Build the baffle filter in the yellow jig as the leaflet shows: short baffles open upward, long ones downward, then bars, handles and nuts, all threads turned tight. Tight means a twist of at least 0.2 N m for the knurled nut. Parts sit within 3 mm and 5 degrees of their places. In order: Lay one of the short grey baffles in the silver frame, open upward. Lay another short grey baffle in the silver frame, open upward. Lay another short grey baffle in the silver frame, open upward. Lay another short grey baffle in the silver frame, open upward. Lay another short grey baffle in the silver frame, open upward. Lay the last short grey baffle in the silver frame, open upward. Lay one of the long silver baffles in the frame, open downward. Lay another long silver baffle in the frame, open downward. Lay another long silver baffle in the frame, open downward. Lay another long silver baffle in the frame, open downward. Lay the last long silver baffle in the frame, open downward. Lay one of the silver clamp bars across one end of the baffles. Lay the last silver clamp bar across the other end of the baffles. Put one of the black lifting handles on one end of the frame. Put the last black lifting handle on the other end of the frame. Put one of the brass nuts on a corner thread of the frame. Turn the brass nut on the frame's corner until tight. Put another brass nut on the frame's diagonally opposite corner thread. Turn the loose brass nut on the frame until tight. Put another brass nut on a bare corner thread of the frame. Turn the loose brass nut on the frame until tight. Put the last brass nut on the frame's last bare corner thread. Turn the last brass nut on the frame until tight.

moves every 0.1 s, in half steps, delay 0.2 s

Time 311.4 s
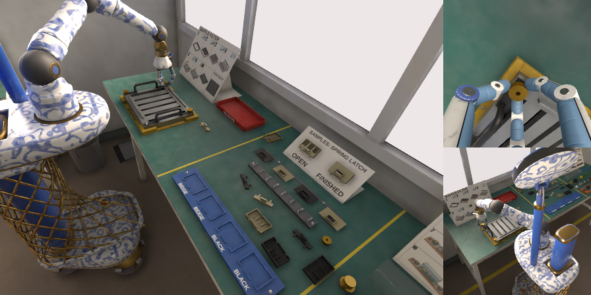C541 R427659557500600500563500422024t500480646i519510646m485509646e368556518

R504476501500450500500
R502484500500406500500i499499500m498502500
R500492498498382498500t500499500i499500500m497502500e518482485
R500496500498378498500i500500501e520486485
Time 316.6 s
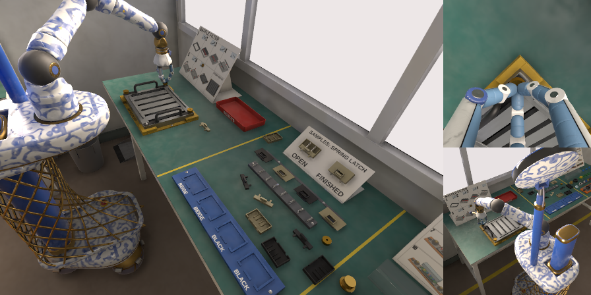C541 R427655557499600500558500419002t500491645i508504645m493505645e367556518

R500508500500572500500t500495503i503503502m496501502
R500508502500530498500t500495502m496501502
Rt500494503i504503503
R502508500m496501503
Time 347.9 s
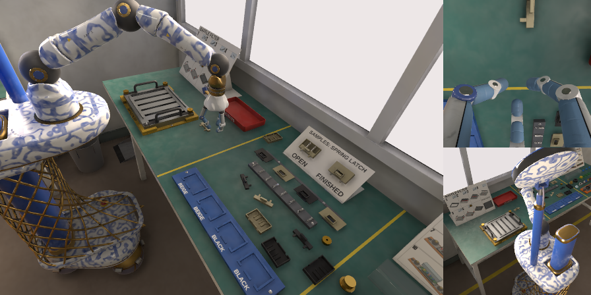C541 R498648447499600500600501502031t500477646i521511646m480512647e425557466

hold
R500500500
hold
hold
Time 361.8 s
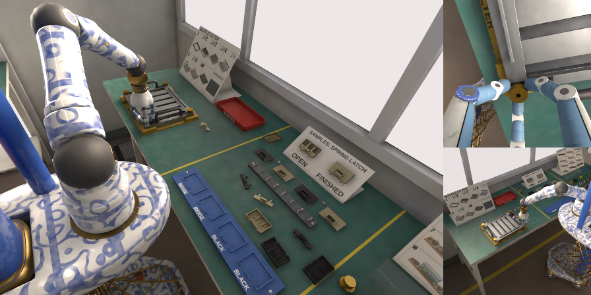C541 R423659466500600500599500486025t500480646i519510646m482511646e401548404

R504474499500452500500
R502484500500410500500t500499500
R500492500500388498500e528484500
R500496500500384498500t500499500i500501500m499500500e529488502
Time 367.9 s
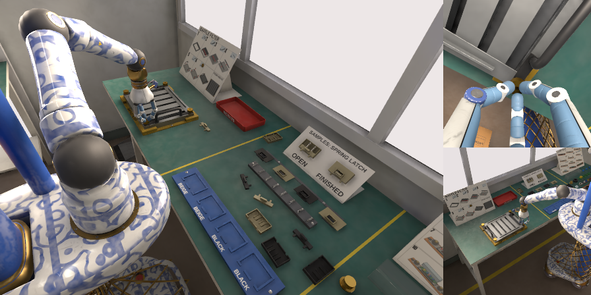C541 R423655466500600500558499419009t500487647i511506646m490506646e394551402

R500496498500408500500i500499500m501500500e520482499
R500498500500384500500i499498499m502500499
R500498500500378500500i498498498m503499498
R500498500500378500500t500499501m502499499
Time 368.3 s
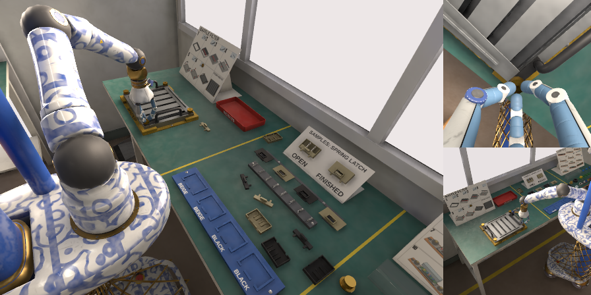C541 R423654466500600500588500452010t500489646i512507648m488506648e398548402

R500498500500380500500e533482501
R500498500500380500500
R500500500500378500500
R500500500500378500500
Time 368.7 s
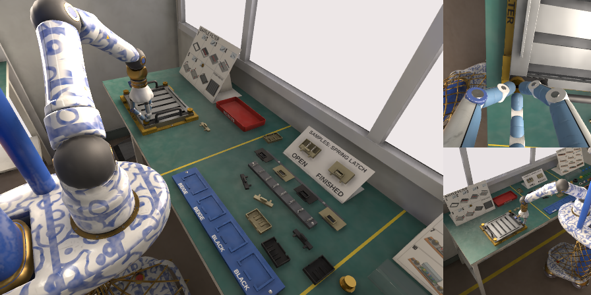C541 R423654466500600500596500527007t500488647i510506646m490506647e404544402

R502500500500380498500
R500498500500380498500e531492503
R500500500500380500500
R500500500500380500500
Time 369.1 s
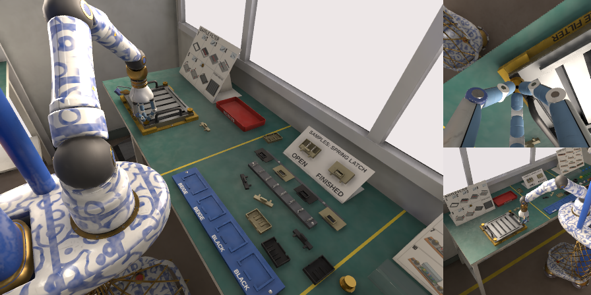C541 R423654466500600500540500592007t500488647i510506646m490506647e412541403

R502500500500380498500
R500498500500378498500
R500500500498378498500e533498503
R500500500498380500500
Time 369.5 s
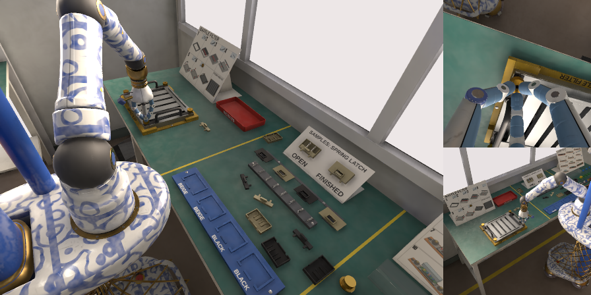C541 R423654466500600500445500584007t500488647i510506646m490506647e422539403

R500500500500380500500
R502498500500380500500
R500500500500386498500
R500508500500428500500
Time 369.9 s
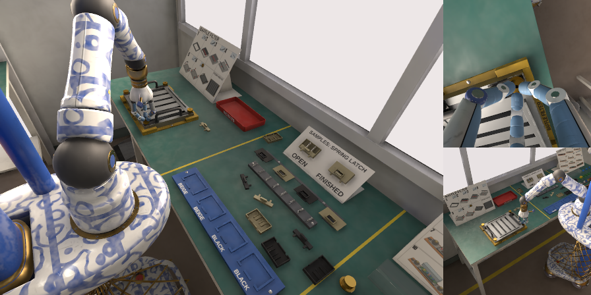C541 R423654466500600500401500510007t500488647i510506646m490506647e430539404

R500514500500482500500
R500512498500546500500e478504503
R500508498500594500500e464502500
R500508500500618502500e459502498
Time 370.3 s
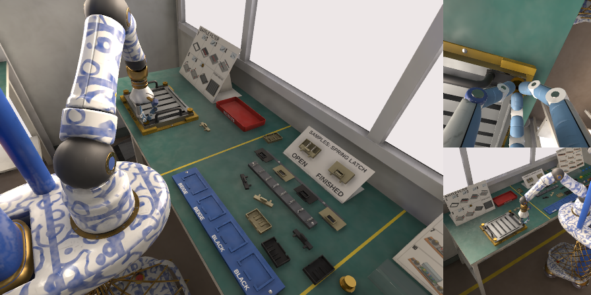C541 R423655467500600500405500469007t500488647i510505646m491505646e432540405

R502508500500624502500t500501499i500502501
R502508498498624500500m498500501
R500508498498624500500
R500508498500624500500
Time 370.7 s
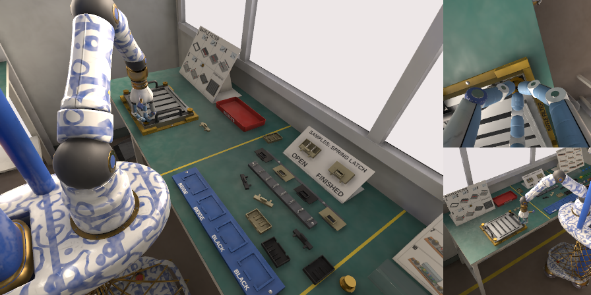C541 R423655466500600501415500552006t500488647i510505646m491506646e423540404

R500508498500624500500
R500508500500624502500t500502499i501503502m498500501e456512501
R500508500500624502500
R500508498498624500500i502503502
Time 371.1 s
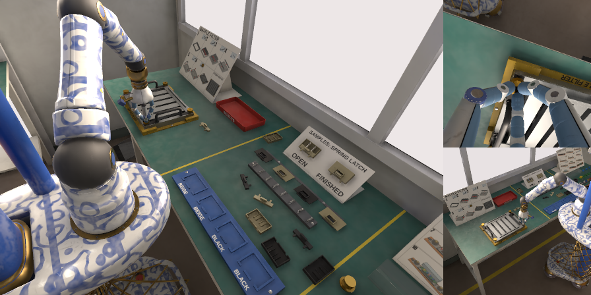C541 R423655466500600500475500597006t500488647i509505646m491506646e417541403

R500508498498626500500m498499502
R500508500500626500500i502503502
R500508500500624502500m497499502
R500508500500624502500i502504502e457522499
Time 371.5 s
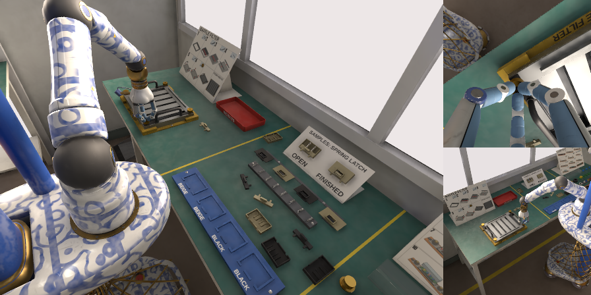C541 R423655466500600500568500573006t500488647i509505646m491506646e407544403

R500508500500624500500i503504502m496499502
R498508500500624500500
R498508500500624500500t500499501
R498508500500624500500i503505502
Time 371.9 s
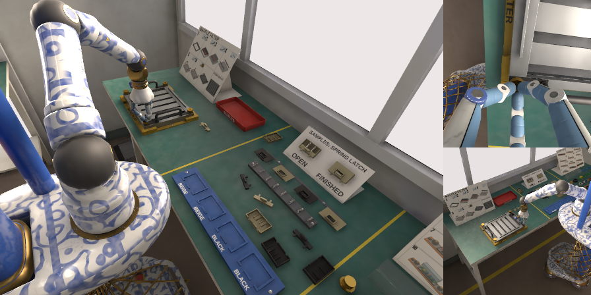C541 R423655466500600500600500494005t500489646i509505646m491506646e400548403

R498508500502616500500
R500508500502574500500m495499502e476520500
R500508500500530500500i504505502
R498508500500508500500
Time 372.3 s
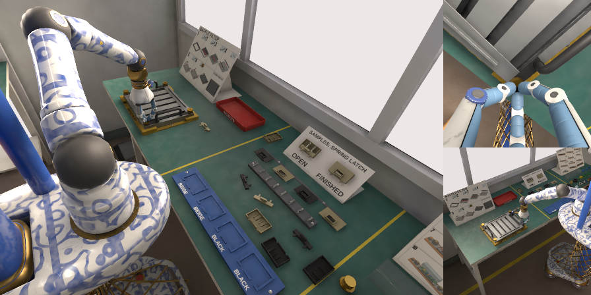C541 R423655466500600500568499427005t500489646i509505647m491506647e395551402

hold
Rm495499502
R500502500m494499502
R500494500500494500500i504503502
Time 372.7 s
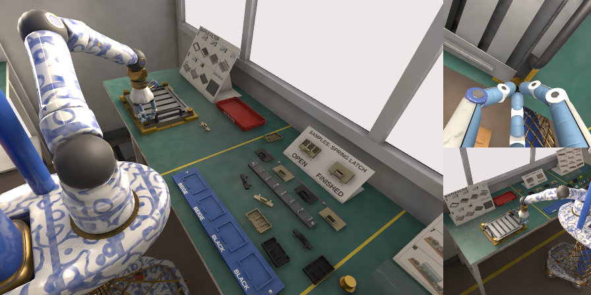C541 R423655466500600500558500419006t500489647i510506647m491506646e393552402

R498494500500452500500t500499500
R498496500500408500500i501500500m498501500
R500496502500384500500i498497499m503501499
R502498502500380500500m504501499e531480501
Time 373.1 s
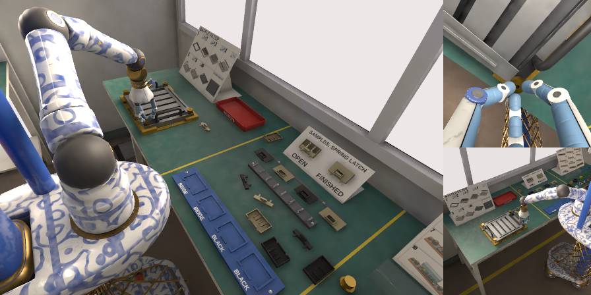C541 R423654466500600500582499443012t500488647i513509648m486504648e396549402

R502498500500378500500t500501500i498497499
R500498500500378500500i498499499m502500499
R500498500500380500500
R500500500500380498500
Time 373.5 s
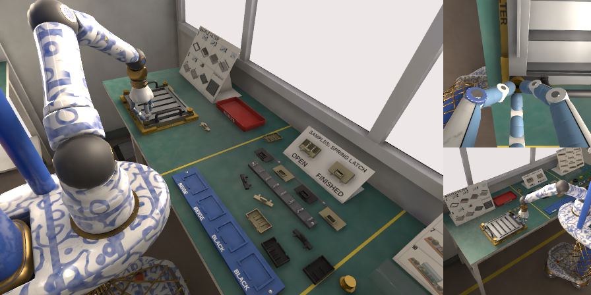C541 R423654466500600500596500527008t500489647i511506647m489506647e403545402

R500500500500378498500e533488503
R500500500500378500500
R500500500498380500500
R500498500498380500500
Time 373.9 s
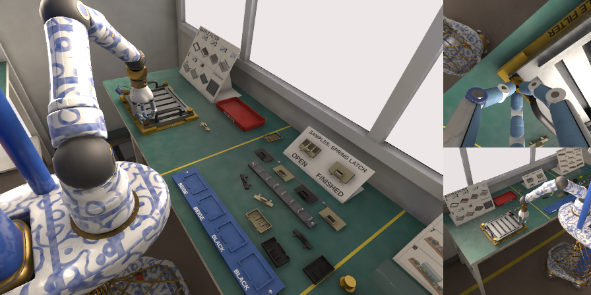C541 R423654466500600500540500592007t500489647i510506647m490505646e411542403

R500500500500380500500e533492503
R500500500500380500500
R500500498500378498500
R502498500500378498500
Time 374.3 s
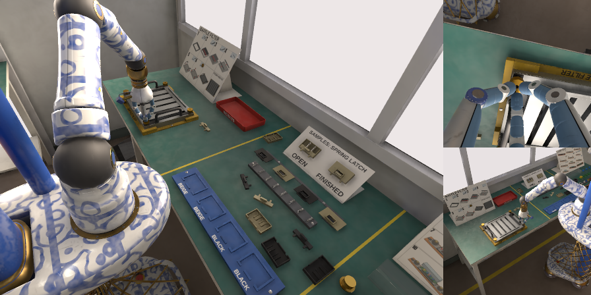C541 R423654466500600500455500589007t500489647i510506647m490505646e419540403

R502498500500380500500
R500500500500380500500
R500500500500380500500e533502501
R500502500500388498500
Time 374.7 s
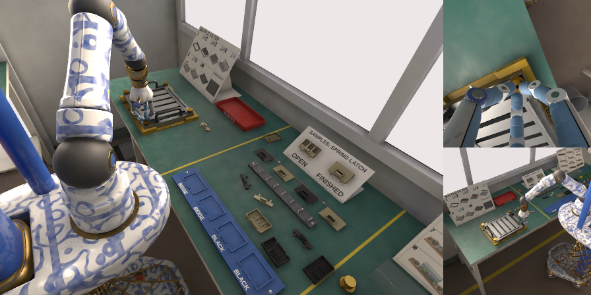C541 R423654466500600500405500532007t500489647i510506647m490505646e425539404

R500508500500428500500
R500514500500480500500
R500512500500544500500
R500508498500594500500t500499500
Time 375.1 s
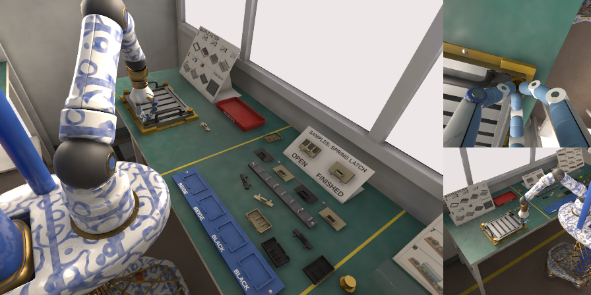C541 R423655466500600500405500468006t500489647i510506646m490505646e431540404

R500508498500620502500
R500508500500624502500
R500508500500624502500i500500501m499501501e456506501
R500508500498624500500t500499501
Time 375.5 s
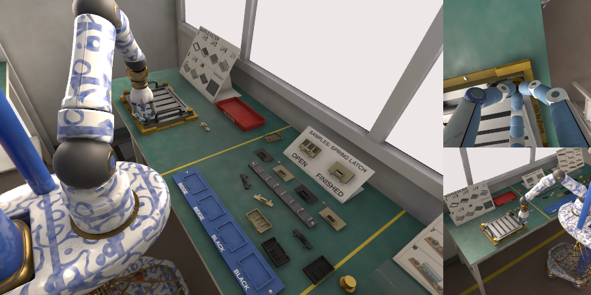C541 R423655466500600500405500532006t500489646i510506646m491505646e427540404

R500508498498626500500
R500508500500624500500
R500508500500624500500
R500508500500624500500i501501501e458514501
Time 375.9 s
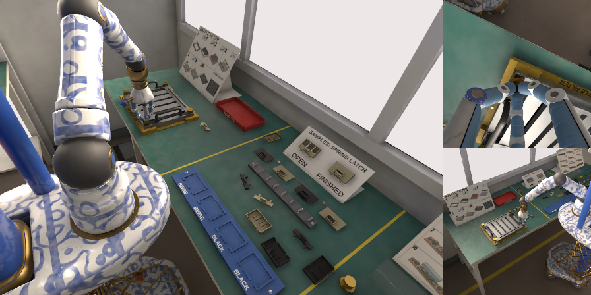C541 R423655466500600500476500597006t500489646i510505646m491506646e417541404

R500508498500624502500t500498501i501502501e455514499
R500508498502624500500
R500508500500626500500
R500508500500626500500m498500501
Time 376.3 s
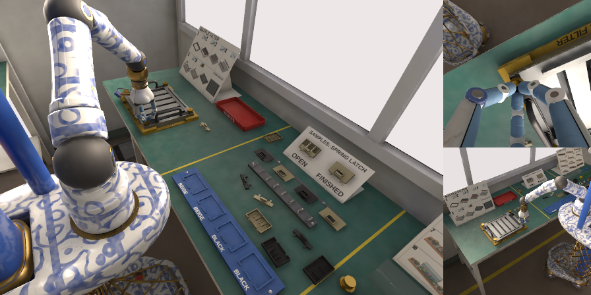C541 R423655466500600500559500580006t500489646i510505646m491506646e408543403

R500508500500624500500
R500508500500624500500i501503501
R500508500500624500500e459526498
R500508500502624500500m497501501e457528499
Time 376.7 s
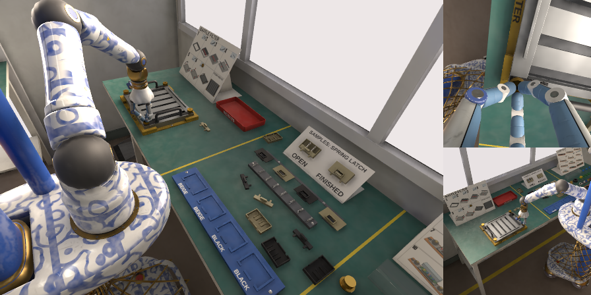C541 R423655466500600500600500505006t500489646i510505646m491506646e402547403

R498508500502624500500t500498501e461528498
R500508500500616500500i501503501e465528499
R500508500500576500500
Rt500497502
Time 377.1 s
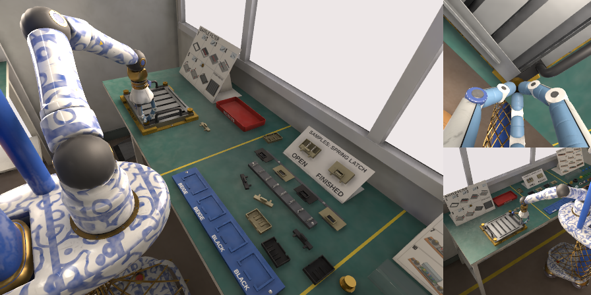C541 R423655466500600500569500427006t500489646i510505646m491506646e394552402

hold
Ri502504502
Rm497500502
R500500500t500496502
R500494500500494500500
R500494500500454500500i502502501
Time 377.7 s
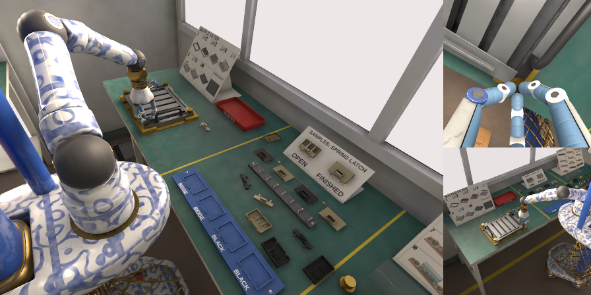C541 R423655466500600500559500419006t500489647i509506647m490506646e393552402

R500496500500408500500t500500499i500499500m499500500
R500496500500384500500t500502499i499497499m502500499
R500498500500380498500e529480502
R500498500500380498500t500502499
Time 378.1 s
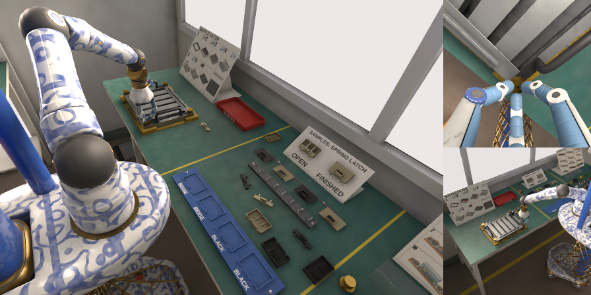C541 R423654466500600500582500443012t500486648i511509648m488506648e396550402

R500498500500380500500
R502500500500378500500
R500500500500378498500e533486503
R498500500500380498500
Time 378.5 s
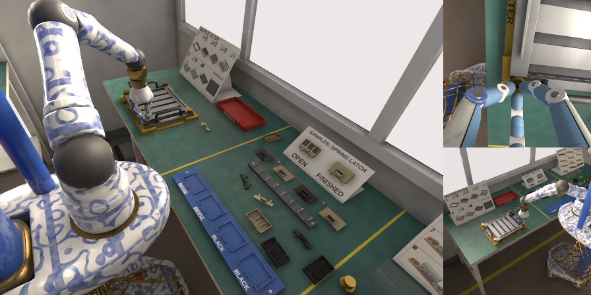C541 R423654466500600500593500537007t500489646i510506647m490506647e405544402

R500498500498380500500
R502498500498380500500
R500498500500380500500e533492503
R500500500500378498500
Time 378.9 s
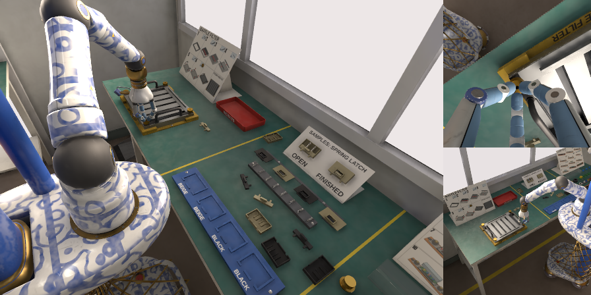C541 R423654466500600500530500595007t500489646i510506647m490506647e413541403

R500500500500378498500
R500500500500380500500
R500500500500380500500
R500500500500380498500
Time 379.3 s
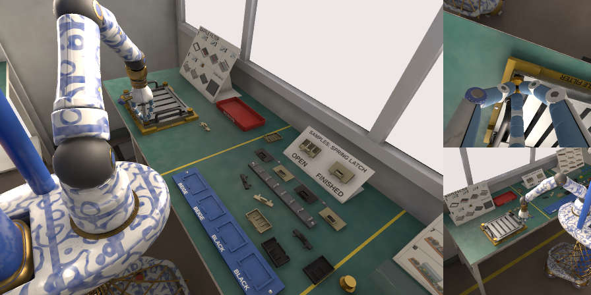C541 R423654466500600500445500583007t500489646i510506647m490506647e420540403

R500500500500380498500e533500503
R500500500498378500500
R500500500500386500500
R502508500500428500500
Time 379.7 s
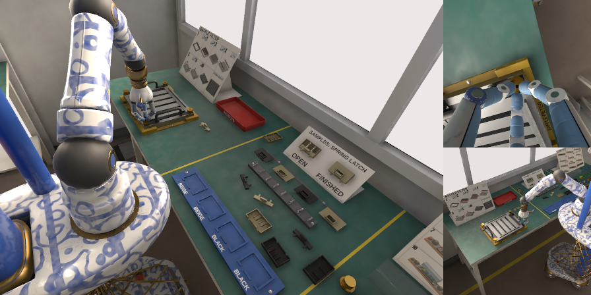C541 R423654466500600500401500510007t500489646i510506647m490506647e428540404

R500514498500482500500
R500512498500546500500
R500510500500594500500e464502502
R500508500500618500500e456504501
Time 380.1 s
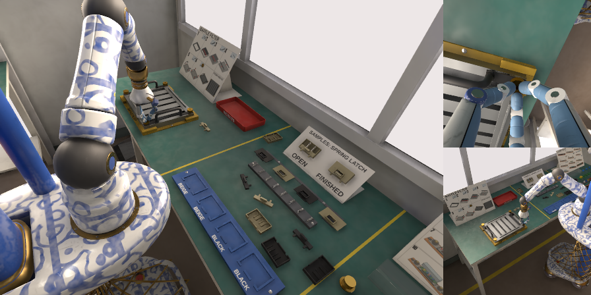C541 R423655466500600500405500469007t500489646i510505647m490505647e431540404

R500508500500624500500i500502500e456506501
R502508500500626502500e458508501
R502508500500626502500
R500508498498624500500t500499501i500502501
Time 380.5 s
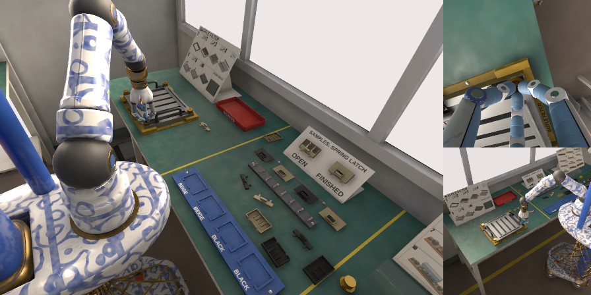C541 R423655466500600500409500542006t500489646i510504646m491506646e424540404

R500508498498624500500i500502501
R498508498500624502500m498499501
R500508498500624502500
R498508500500624500500t500498501m498499501e456516501
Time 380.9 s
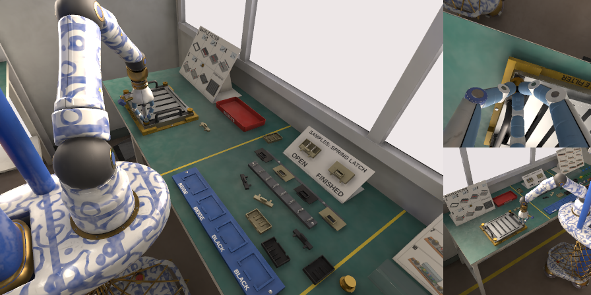C541 R423655466500600500487500599006t500489646i510506646m491507646e414542404

R498508500500624500500e453518499
R498508500500624500500m497498501e457520499
R500508500500624502500e460522500
R500508500500626502500i501501501
